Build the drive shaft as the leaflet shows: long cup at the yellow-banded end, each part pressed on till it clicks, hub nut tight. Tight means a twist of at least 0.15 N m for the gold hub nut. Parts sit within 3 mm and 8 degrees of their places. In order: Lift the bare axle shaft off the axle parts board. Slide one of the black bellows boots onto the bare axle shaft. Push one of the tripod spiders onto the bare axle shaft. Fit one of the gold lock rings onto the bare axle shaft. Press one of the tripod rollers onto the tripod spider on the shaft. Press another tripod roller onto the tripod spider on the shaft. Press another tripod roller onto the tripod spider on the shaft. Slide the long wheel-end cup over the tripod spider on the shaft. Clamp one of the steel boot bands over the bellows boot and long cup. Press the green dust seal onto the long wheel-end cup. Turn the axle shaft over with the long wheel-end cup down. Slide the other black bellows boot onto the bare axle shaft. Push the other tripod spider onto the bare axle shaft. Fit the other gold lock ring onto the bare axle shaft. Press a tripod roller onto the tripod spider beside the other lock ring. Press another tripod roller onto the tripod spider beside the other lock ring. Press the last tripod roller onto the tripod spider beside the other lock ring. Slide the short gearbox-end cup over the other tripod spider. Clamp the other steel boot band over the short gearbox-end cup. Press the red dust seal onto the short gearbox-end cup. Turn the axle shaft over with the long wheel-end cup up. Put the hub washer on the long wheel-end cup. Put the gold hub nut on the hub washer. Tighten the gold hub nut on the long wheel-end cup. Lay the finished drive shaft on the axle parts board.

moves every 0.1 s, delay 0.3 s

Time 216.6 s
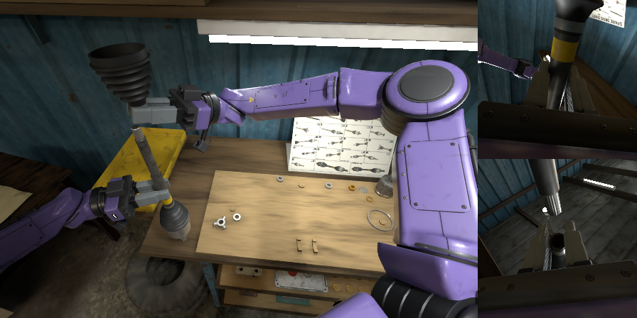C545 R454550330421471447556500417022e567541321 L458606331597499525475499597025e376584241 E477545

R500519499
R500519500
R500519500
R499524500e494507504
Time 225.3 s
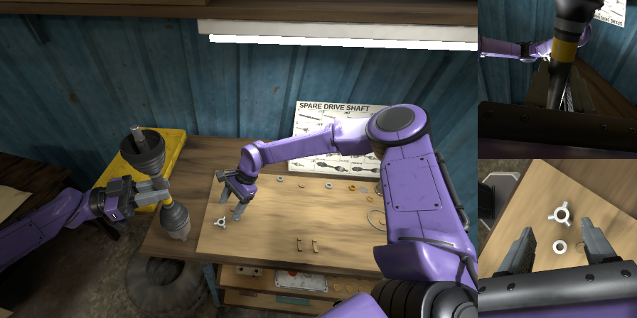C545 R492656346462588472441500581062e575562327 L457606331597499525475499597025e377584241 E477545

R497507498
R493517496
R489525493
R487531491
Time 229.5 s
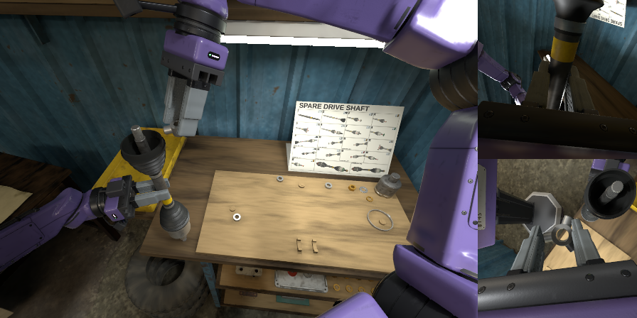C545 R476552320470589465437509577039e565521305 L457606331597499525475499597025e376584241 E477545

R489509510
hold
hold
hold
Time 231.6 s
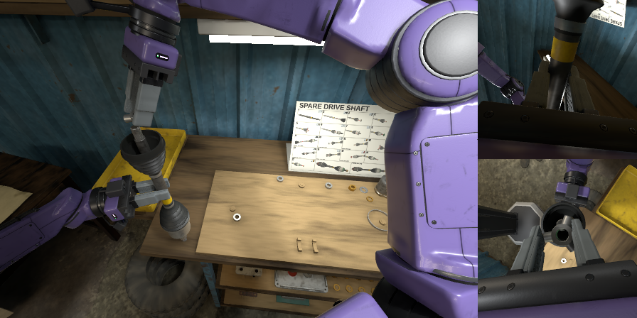C545 R456554329462589473441500581039e550522307 L457606331597499525475499597025e376584241 E477545

R496502497
R497503497
R498504498
R499503499
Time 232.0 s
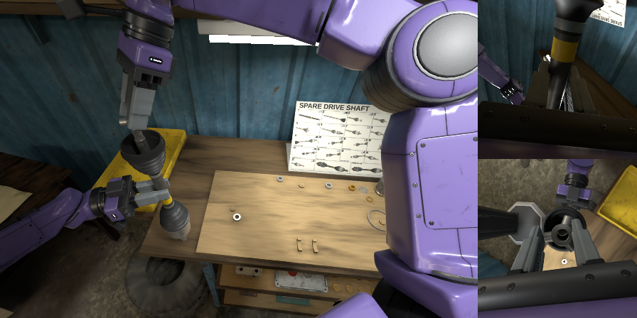C545 R454555328463589473441501581039e548522307 L457606331597499525475499597025e377584241 E477545

R500504500
R500504500
R500505500
R500506500
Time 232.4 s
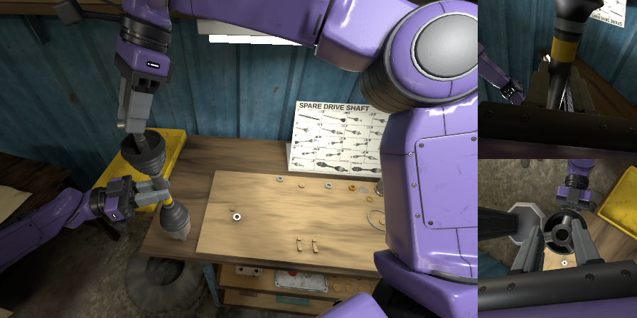C545 R453556327463589473441501581039e548522307 L457606331597499525475499597025e376584241 E477545

R501506500
R501507500
R500507500
R500507500
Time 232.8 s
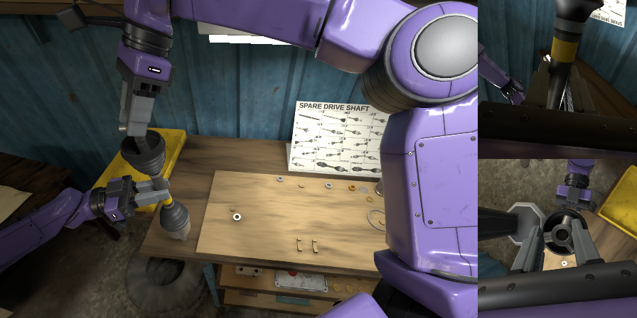C545 R453558327463589473441501581039e549523308 L457606331597499525475499597025e376584241 E477545

R500506500
R500507500
R501507500
R501507500
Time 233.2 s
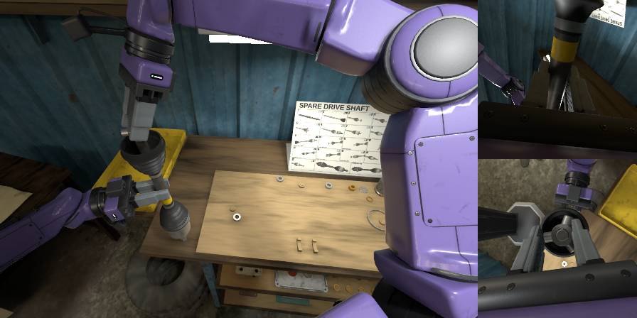C545 R453560327463589472441501581039e549523309 L457606331597499525475499597025e376584241 E477545

R501508501
R500500501500500500500 L500499500
R499500501500500499500
hold
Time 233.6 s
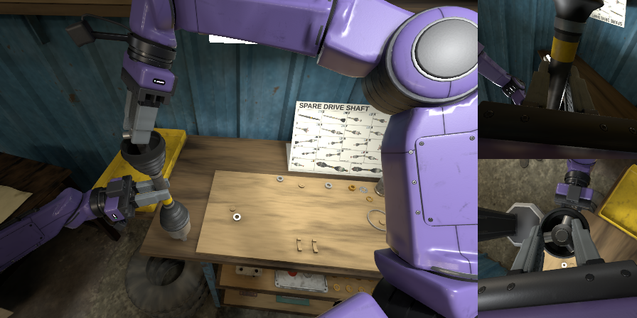C545 R453562327462588472441500581039e550524310 L457606331597499525475499597025e376584242 E477545

hold
hold
hold
hold
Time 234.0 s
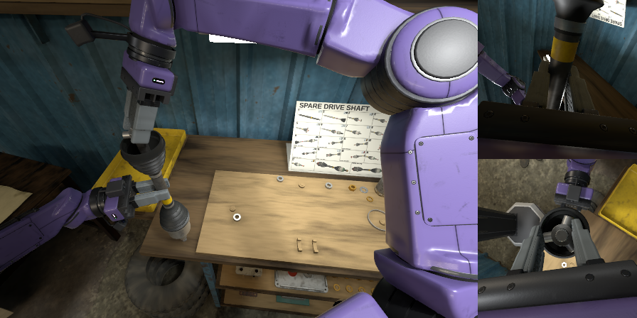C545 R453562327463589472441501581039e550524309 L458606331597499525475499597025e376584241 E477545

hold
R501502500500500499500
R501504500
R501507500
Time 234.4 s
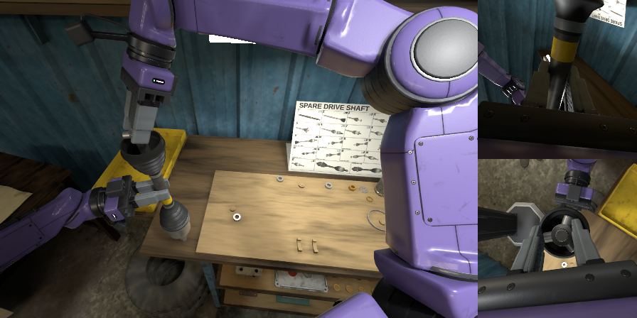C545 R453562327463589472441501581039e550524309 L457606331597499525475499597025e376584241 E477545

R501509500
R500511501
R500513501
R499500501500500499500 L499499501
hold
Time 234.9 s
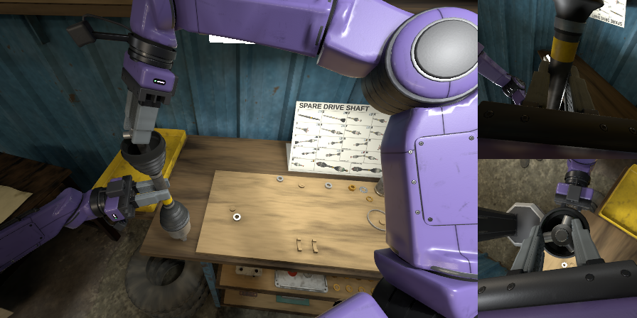C545 R453562327462588472441501581039e550524310 L458606331597499525475499597025e376584242 E477545

hold
hold
hold
hold
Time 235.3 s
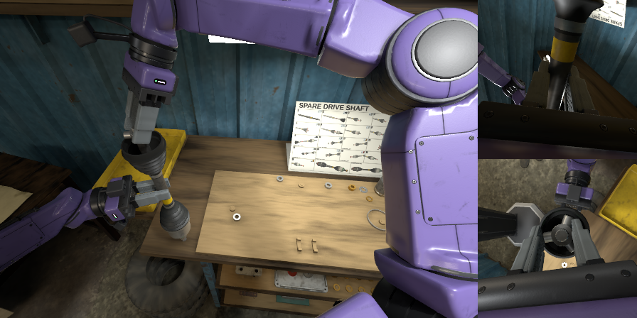C545 R453562327463588472441501581039e550524310 L458606331597499525475499597025e376584241 E477545

R501500500500500499511
R500500500
hold
R500500499
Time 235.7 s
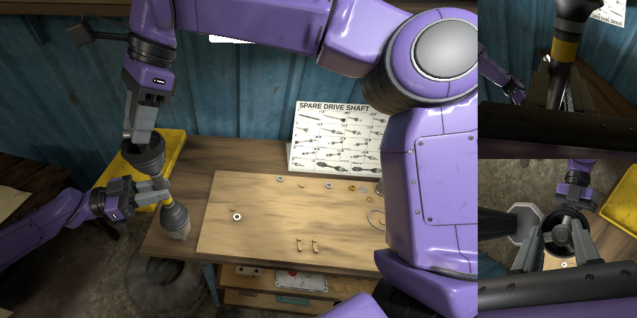C545 R453562327463589472441501581039e550524310 L458606331597499525475499597025e376584241 E477545

hold
hold
hold
hold
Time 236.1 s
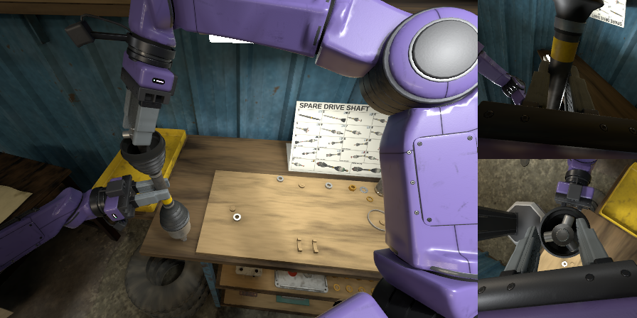C545 R453562327464589472441501581050e550524309 L458606331597499525475499597025e377584241 E477545

hold
hold
R501499499
R501499498
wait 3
R500500500500500500506
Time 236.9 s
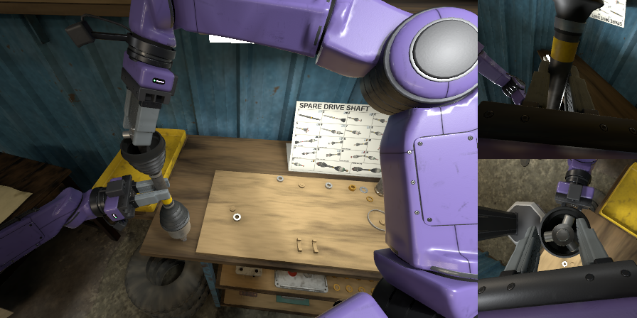C545 R453562327464589472441501581050e550524309 L458606331597499525475499597025e377584241 E477545

hold
hold
R502498501
R504495502
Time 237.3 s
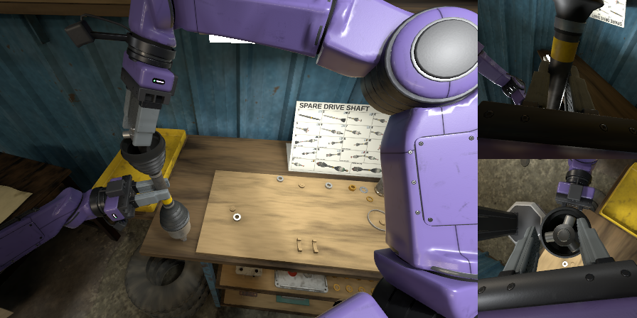C545 R453562327464589472441501581056e550524309 L458606331597499525475499597025e377584241 E477545

R512488507
R520482513499501499478
R530488514497507495500
R538503510494514490500
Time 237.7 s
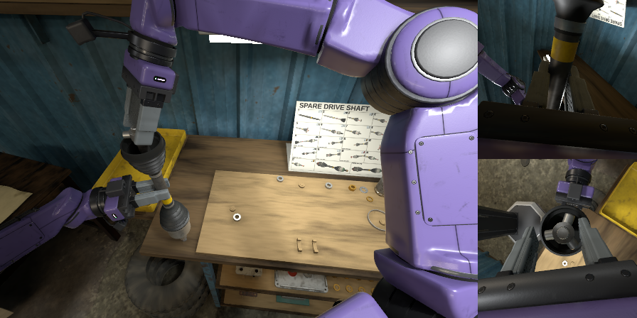C545 R454561328464589472441501581056e550524309 L458606331597499525475499597025e377584241 E477545

R544524503490522483500
R549541497487528478500e527496494
R551551493486532475500
R552555491486534474500
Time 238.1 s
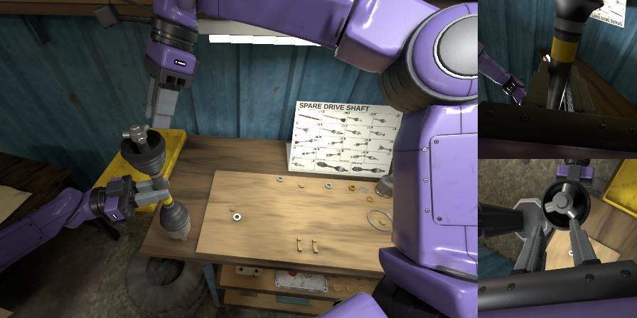C545 R465559332467590472451509586034e555523309 L457606331597499525475499597025e377584241 E477545

R552555492487535474500
R554555493489535474500
R555554495493536473500e517498492
R556553497495536472500e512495491
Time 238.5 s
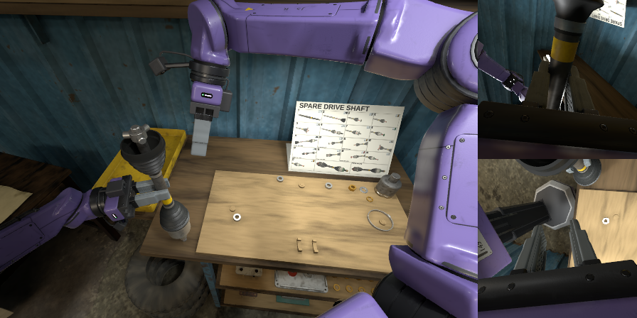C545 R482576330481592466492533594034e565523307 L457606331597499525475499597025e377584241 E477545

R556552498497536471500
R556551498499536472500
R557550500501536472500
R558549502503537473500
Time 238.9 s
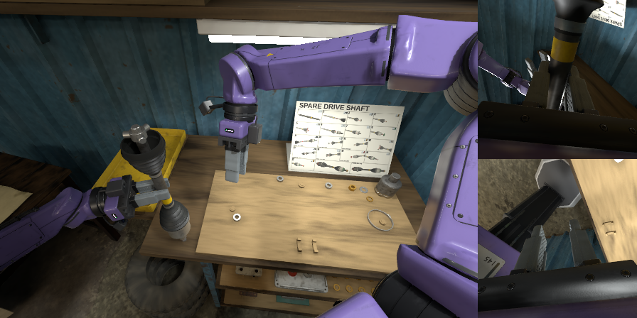C545 R499593328493592462537537585034e571522305 L457606331597499525475499597025e376584241 E477545

R559547504505537473500e496496496
R559545506508537474500e492495497
R559543508510537474500
R560541509511537474500
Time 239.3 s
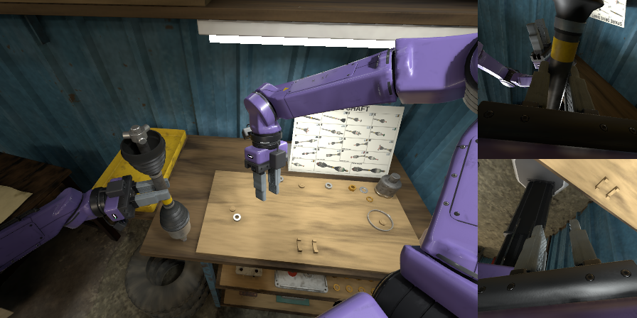C545 R521613329508592461583515553034e574522303 L457606331597499525475499597025e377584241 E477545

R560539511512537476500
R561536515514537477500
R562534518516536478500e487505509
R562532519517537478500e485507511
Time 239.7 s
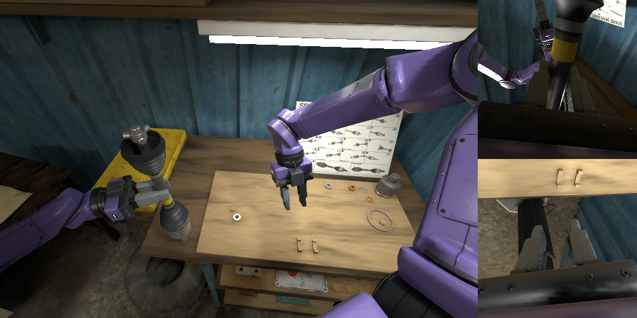C545 R542628331520591464598483511034e571521303 L458606331597499525475499597025e377584241 E477545

R562529521518537479500e486510513
R561525524519537480500e490512515
R562521528520536482500e493514515
R563518530522536483500
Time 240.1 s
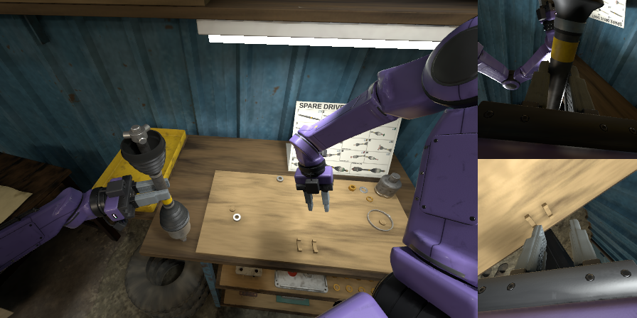C545 R563640337529591469584460463034e568523307 L457606331597499525475499597025e376584241 E477545

R563514533523537484500
R563510535523537485500
R563505540523537486500
R563501543524537487500e506523516
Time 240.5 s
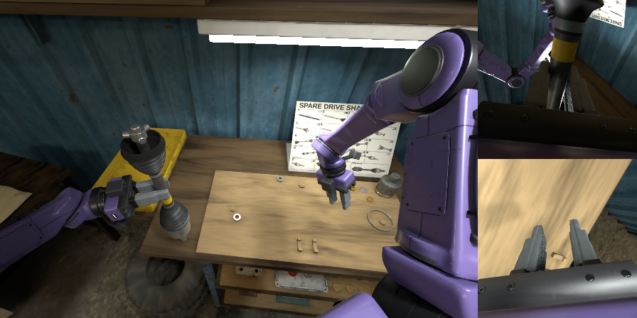C545 R585647346536590475549459423034e566528312 L457606331597499525475499597025e376584241 E477545

R560500544524535488500
R557502541522532490500
R545510532517524492500
R532520520512516495500
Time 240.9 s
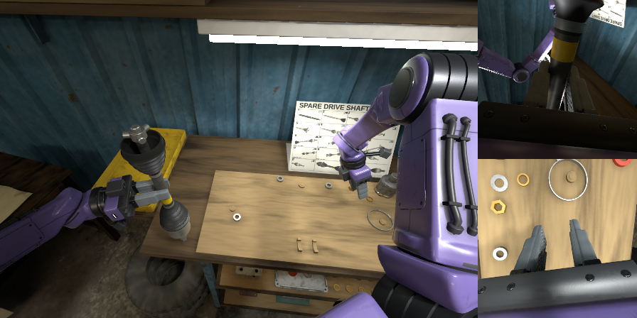C545 R607649360541589482502479402034e568535317 L457606331597499525475499597025e376584241 E477545

R518523509
R508519503
R503511501
hold
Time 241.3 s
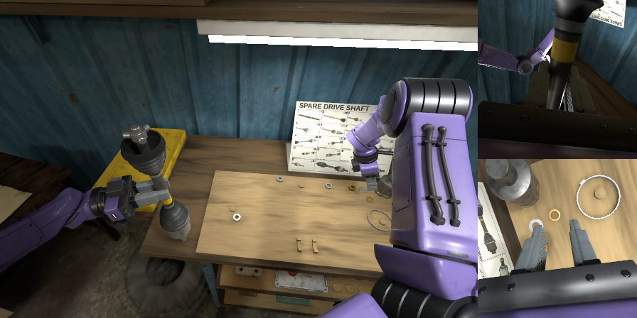C545 R622654370545588486474498404034e572545322 L457606331597499525475499597025e376584241 E477545

R500501500
hold
hold
R501503500
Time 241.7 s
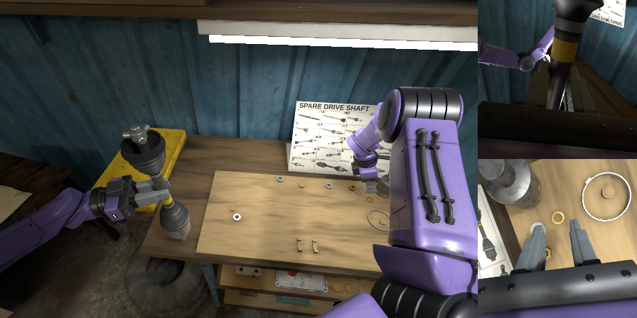C545 R623658370545588487473500404034e573550324 L457606331597499525475499597025e377584241 E477545

R504507499
R509516497
R513524496
R516529496501501499500
R517529495
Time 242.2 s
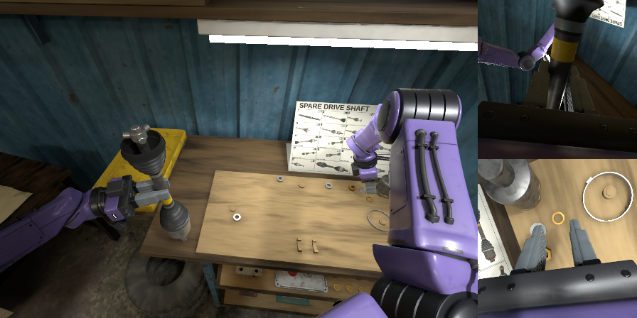C545 R624660370545588487473500404034e574550324 L458606331597499525475499597025e377584241 E477545

R514524496
R510518497
R506512498
R503507499
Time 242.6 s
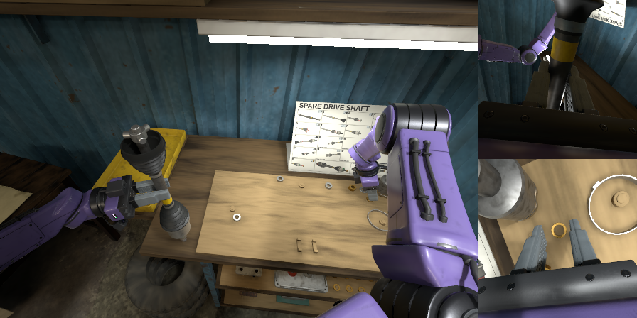C545 R629669369546588487472500404034e576558325 L457606331597499525475499597025e376584241 E477545

hold
R500500500500500500466
hold
L501499500
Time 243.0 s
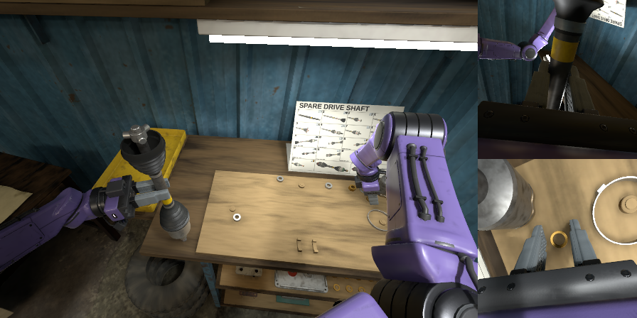C545 R631674368546588487472501404034e579563326 L457606331597499525475499597025e377584241 E477545

hold
hold
R501496500e497497500
R500491500e496493500
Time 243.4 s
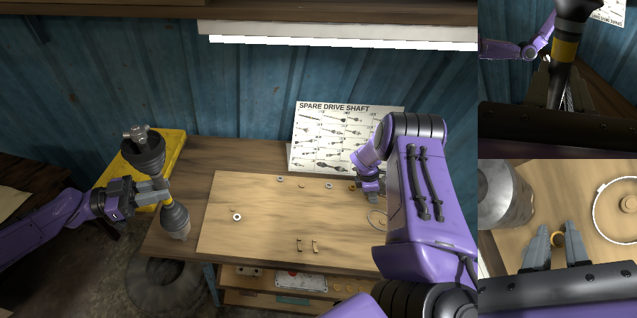C545 R631674368546588487472500404023e578563326 L458606331597499525475499597025e377584241 E477545

R498479500500499501500
R492470498499498501500
R477467496498494501500
R459470493497490501500
R440476491496486501500
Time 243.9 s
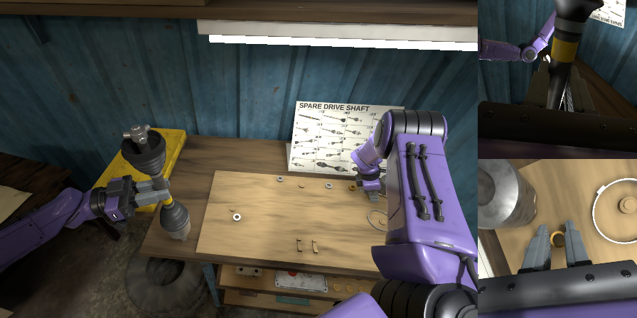C545 R631671368545588487472501404023e577560326 L458606331597499525475499597025e376584241 E477545

R429480490494484502500e458465493
R423482489493481502500e457468490
R423481488492479503500e462470487
R423479487491476505500e469469482
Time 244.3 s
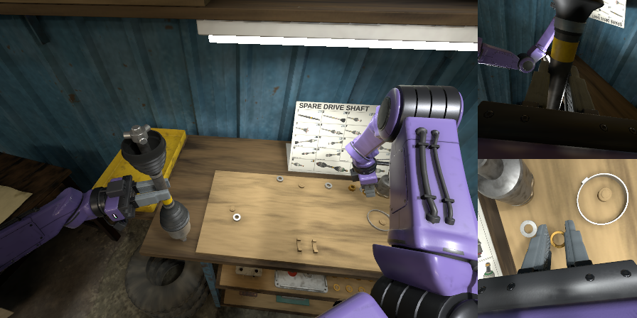C545 R619660367545589490483498402023e571547323 L458606331597499525475499597025e376584241 E477545

R423476486489475506500
R423474486488473507500
R424472486487472507500
R425469485486469508500
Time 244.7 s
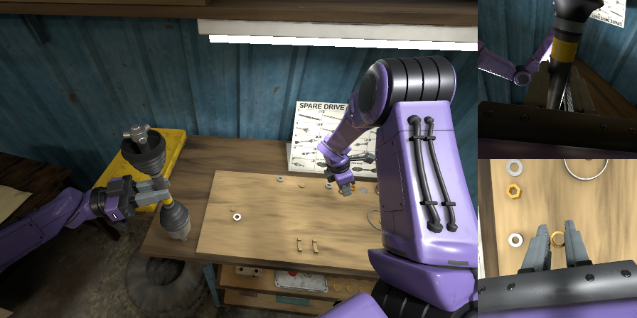C545 R593653363545589494508490401023e557536319 L458606331597499525475499597025e377584241 E477545

R426467484485467509500
R427464484485465510500e503480479
R428463483485463511500e505483482
R430460484485462512500e508486484
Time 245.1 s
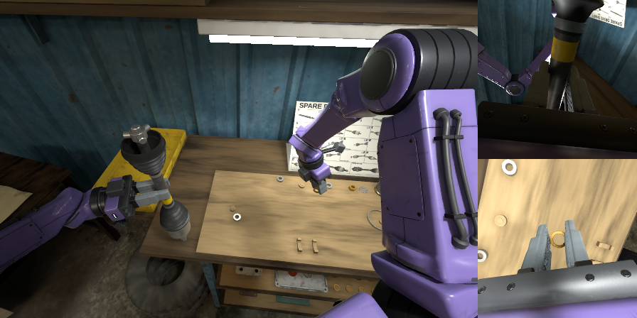C545 R566644358539592495541478412023e552526311 L458606331597499525475499597025e377584241 E477545

R433459483485461513500e512489487
R436457483486459514500
R438455483487458515500
R440454483488457516500
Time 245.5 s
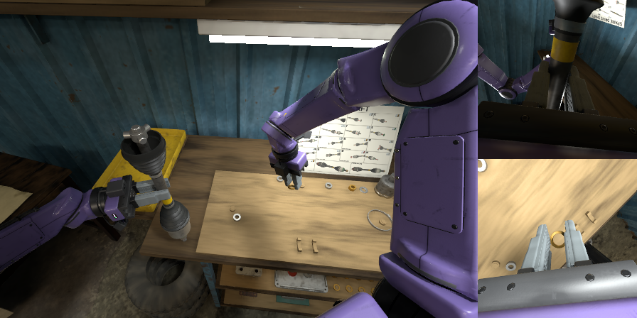C545 R541631353530595494577472443023e553519304 L458606331597499525475499597025e377584241 E477545

R442453483489458516500
R445453483491457517500
R448452484493457518500e510500499
R452451484495457518500
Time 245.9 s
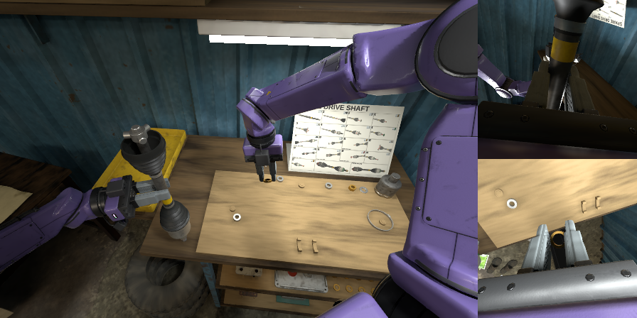C545 R519615347518598491598481492023e558517301 L458606331597499525475499597025e377584241 E477545

R453451484497457519500
R455451484498458519500
R456451484499458519500
R458450485501458519500
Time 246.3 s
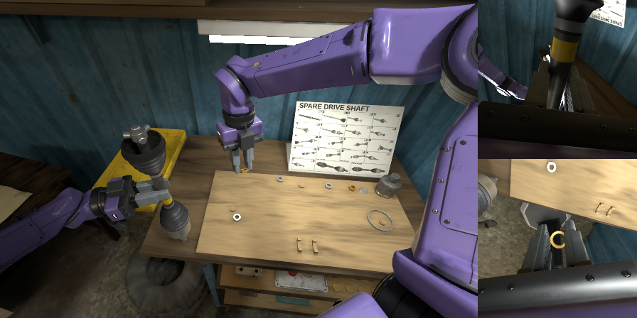C545 R501599342503599488590502543023e562517300 L458606331597499525475499597025e377584241 E477545

R461449485504458520500
R463449485508459521500e501501501
R465448485510460521500
R466448485511460521500
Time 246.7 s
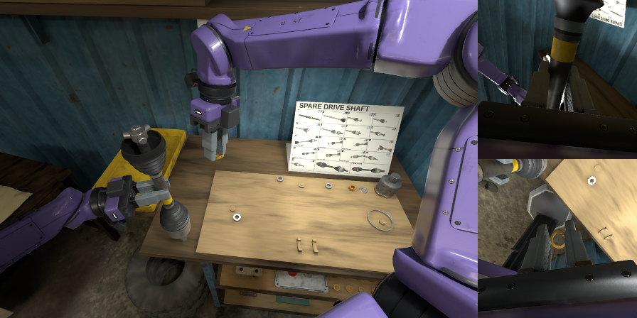C545 R485582336488598485555519581023e563518302 L458606331597499525475499597025e377584241 E477545

R466449486511461521500
R467455488510464519500
R469464491509469517500
R473482498506478512500
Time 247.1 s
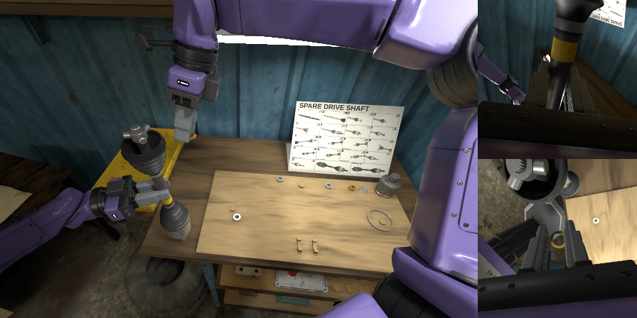C545 R472563331472595486504516599023e563518302 L458606331597499525475499597025e377584241 E477545

R477498505503487507500
R484507508
R490508506
R495505503501500501500
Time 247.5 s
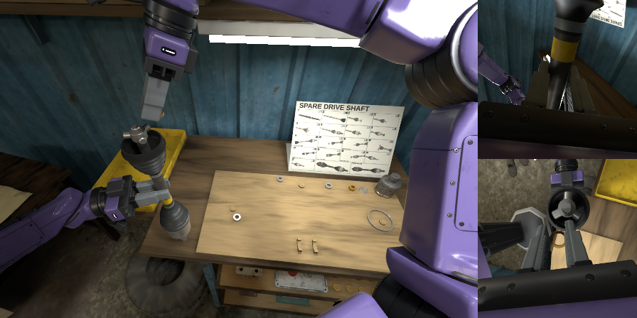C545 R461550328459590482464502593023e559520305 L458606331597499525475499597025e377584241 E477545

hold
hold
R501499499
hold
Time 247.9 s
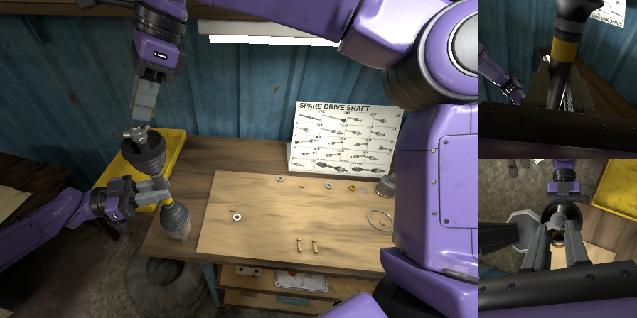C545 R457553331458589481459500591023e555522307 L458606331597499525475500597025e377584241 E477545

hold
R500500499
R498501499
R497501498
R495502497
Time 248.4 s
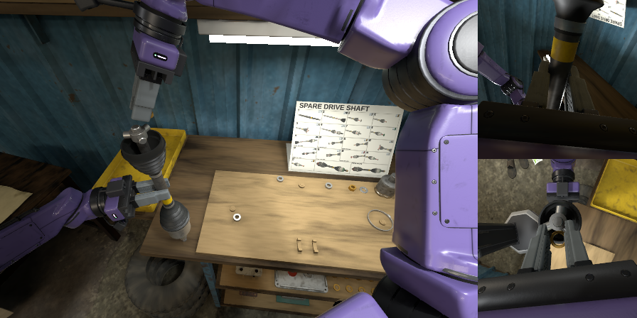C545 R457553331458589482459499591023e555522307 L458606331597499525475499597025e377584241 E477545

R495502497
R495503497
R495502497
R495502496
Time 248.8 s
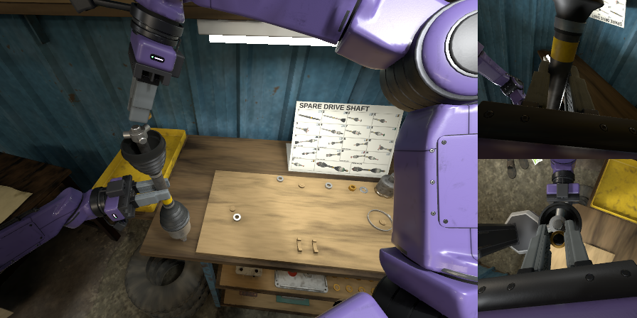C545 R456553330458589482459499591023e554522307 L458606331597499525475499597025e377584241 E477545

R495502497
R495502497
R494502497
R495503497500500499500
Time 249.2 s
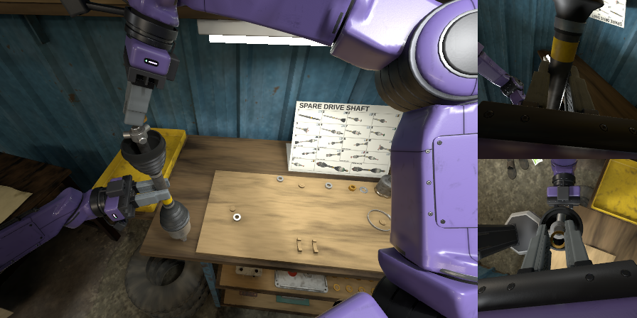C545 R454554329458589482459499591023e553522307 L458606331597499525475499597025e377584241 E477545

R496503497e495498497
R497504498
R498503499
R500503499
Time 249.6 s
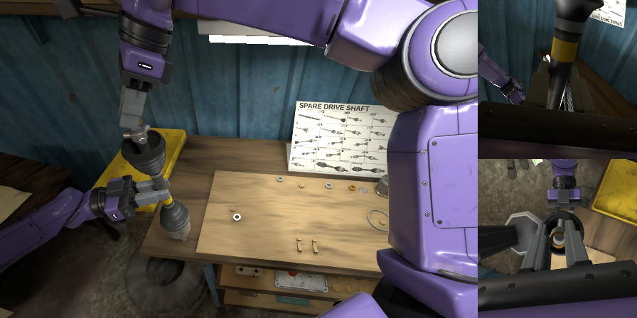C545 R452555328458589482459500591023e551522307 L458606331597499525475499597025e377584241 E477545

R501504500
R501504500
R500505500
R500505499
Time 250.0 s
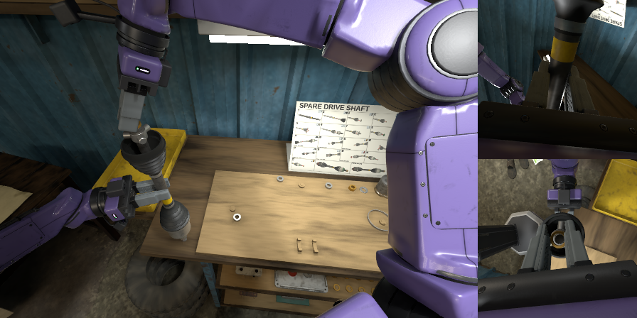C545 R451556328458589482459500591023e551522307 L458606331597499525475499597025e377584241 E477545

R500506499
R500506499
R501507499
R501509500
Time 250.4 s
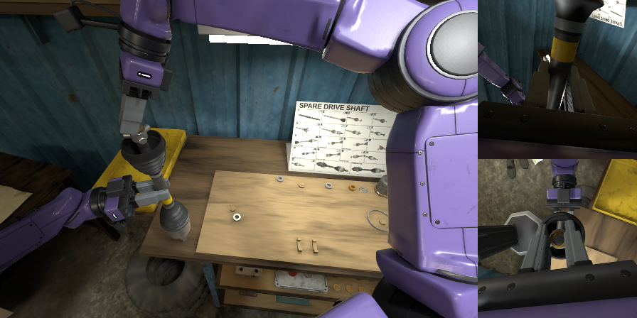C545 R451558328458589482459500591023e551522307 L458606331597499525475499597025e377584241 E477545

R500511500
R499513501
hold
R499501501500500499500
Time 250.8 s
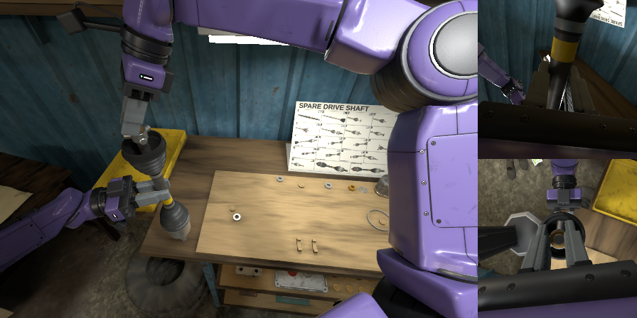C545 R451559328457589482459499591023e552522308 L458606331597499525475499597025e376584242 E477545

hold
hold
hold
R500500499500500500500
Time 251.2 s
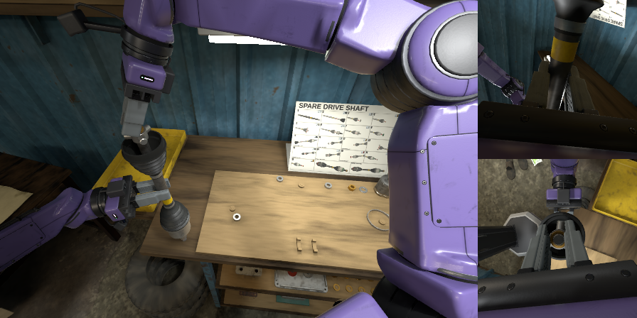C545 R451559328458589482459499591023e552523308 L458606331597499525475499597025e376584242 E477545

hold
R500501499500500500515
hold
R500501499500500499500
